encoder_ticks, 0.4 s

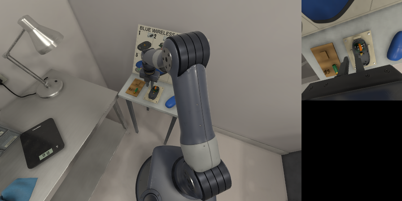R joints -30 50 71 0 59 43, 522 266 907, 0 -1 -100, -21 -98 1, 20. Torso joints 521. Base. Camera 10 167 1533, 53 10 -84, 18 -98 0
1706,2620,2856,2043,2718,2532,20,521,0,0,2048

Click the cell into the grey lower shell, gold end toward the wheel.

1615,2652,2796,2046,2743,2640,23,521,0,0,2048
